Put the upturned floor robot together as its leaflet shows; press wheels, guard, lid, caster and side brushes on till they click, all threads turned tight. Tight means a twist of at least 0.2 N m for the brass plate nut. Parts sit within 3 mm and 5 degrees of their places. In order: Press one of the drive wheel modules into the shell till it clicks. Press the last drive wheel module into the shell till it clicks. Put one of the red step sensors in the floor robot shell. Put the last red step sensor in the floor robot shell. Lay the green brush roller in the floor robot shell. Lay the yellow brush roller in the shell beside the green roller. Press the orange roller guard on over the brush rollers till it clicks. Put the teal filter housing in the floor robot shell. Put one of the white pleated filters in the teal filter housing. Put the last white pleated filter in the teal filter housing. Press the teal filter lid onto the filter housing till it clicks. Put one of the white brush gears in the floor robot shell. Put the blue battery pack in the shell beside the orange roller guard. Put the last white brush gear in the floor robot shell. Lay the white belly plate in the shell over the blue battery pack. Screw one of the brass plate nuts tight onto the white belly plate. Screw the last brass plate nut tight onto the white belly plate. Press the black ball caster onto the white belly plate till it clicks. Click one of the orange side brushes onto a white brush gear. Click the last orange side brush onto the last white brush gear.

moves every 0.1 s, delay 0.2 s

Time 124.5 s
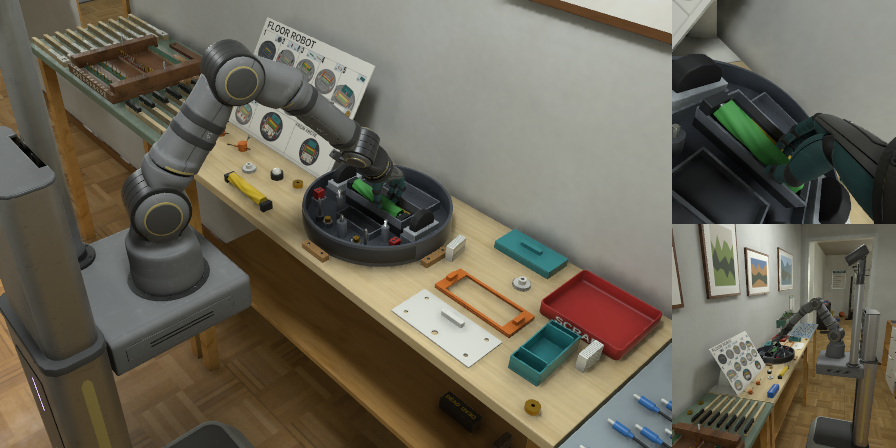C536 R530713564495600506575500567021t513521605i518554606m503555605e461617514

R501492501493501497500
R502492503490501495500
R503492503489501494500
R502494502492501495500
R502496501
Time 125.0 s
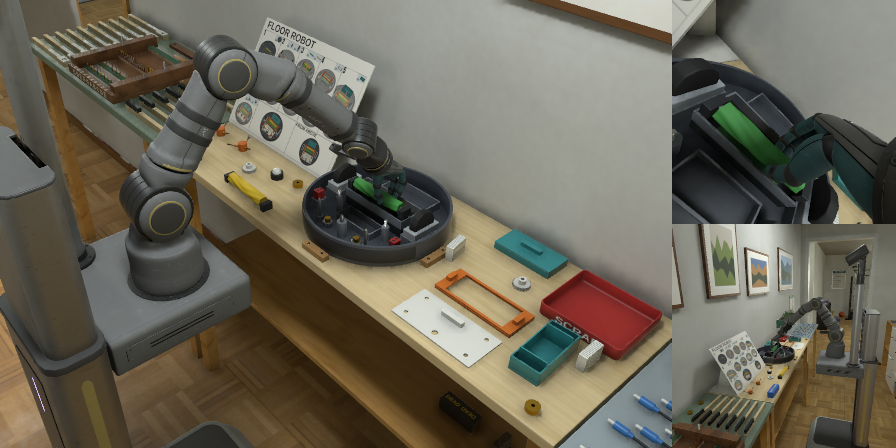C536 R531710564498600500575502566021t513521605i518554606m503555605e457616518

hold
hold
hold
hold
R501500500501500501500
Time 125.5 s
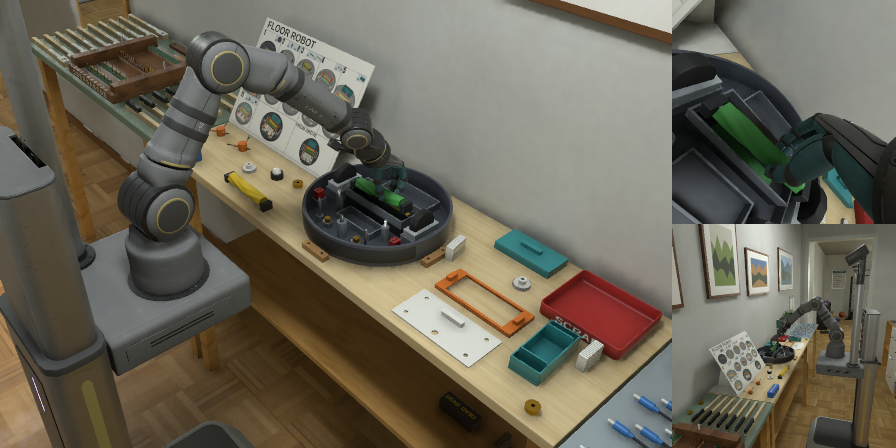C536 R531708564502600493576503565021t513521605i518554606m503555605e454615522

R501501499503500504500
R502502499504500504500
R502504499
R501505500502500502500
R500506500
R500505501
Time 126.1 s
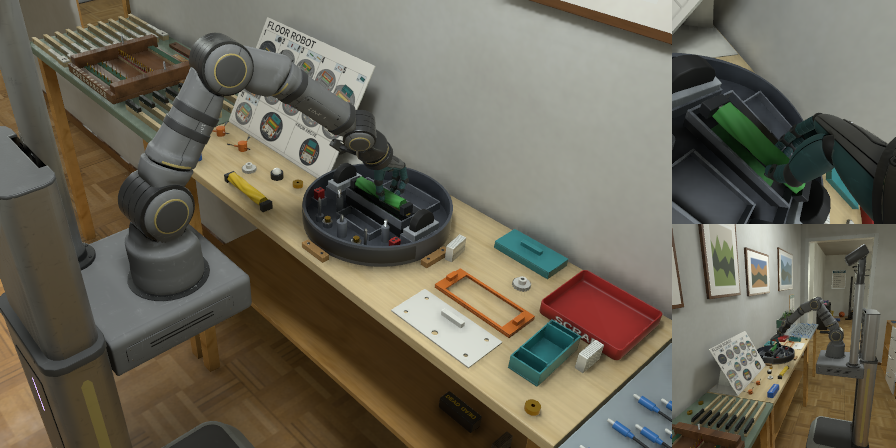C536 R532709564499600496576504565021t513521605i518554606m503555605e456616521

R499503502
R498502502501500500500
hold
R500502500502500502500t500512497m500497499
R501502499503499503500
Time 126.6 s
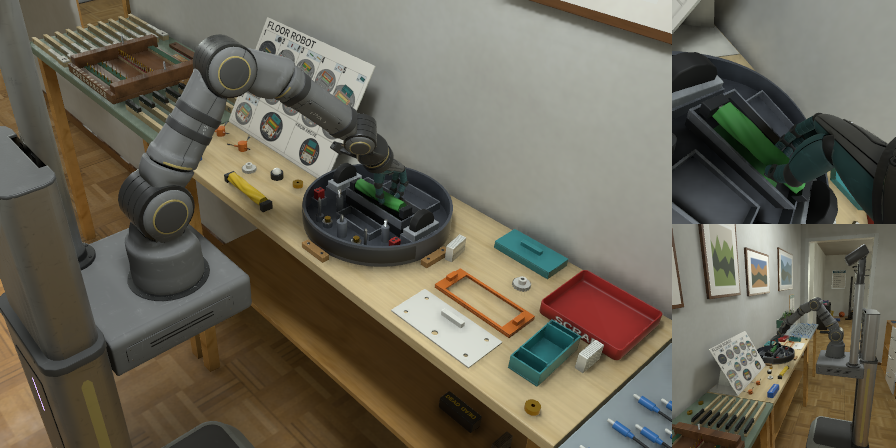C536 R531711565498600497575504565021t513521605i518554606m503555605e457617521

R501503498504500503500
R499502496503500502500
R498501496
R499501496
R500503498
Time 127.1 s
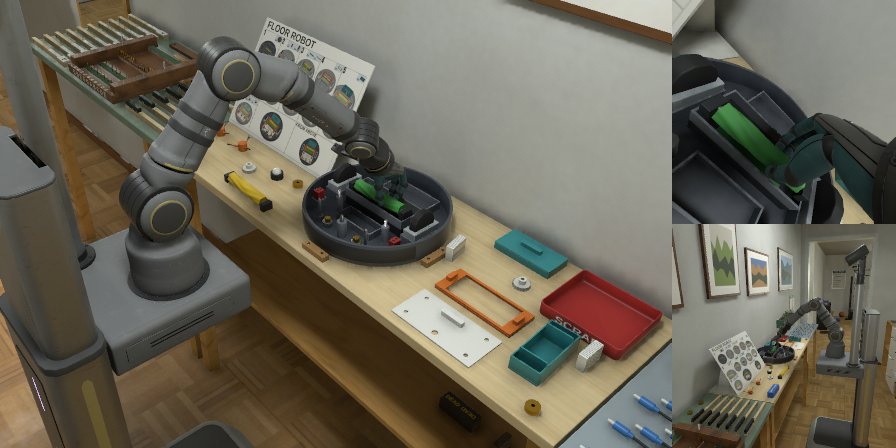C536 R531712565495600500575503566021t512522605i518554606m503555605e459617519

R500505499
R500505499
hold
hold
R500501500
